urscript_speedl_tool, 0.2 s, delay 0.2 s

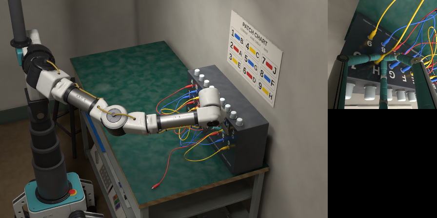R 245 1288 1610, 26 85 45, -50 -28 82, 6, tips 0 -12 197, 6 6 198, -4 7 198. Base. Camera 1489, 0 59 81, 100 0 0

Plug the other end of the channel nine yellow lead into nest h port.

speedl(in_tool([0.000, 0.000, 0.000, 0.00, 0.00, 0.00]), a=5)
rq_move(231)
set_thumb([0.000, -0.024, 0.001])
set_index([0.026, 0.013, 0.000])
set_middle([-0.034, 0.015, 0.002])
set_base([0.000, 0.000, 0.00])
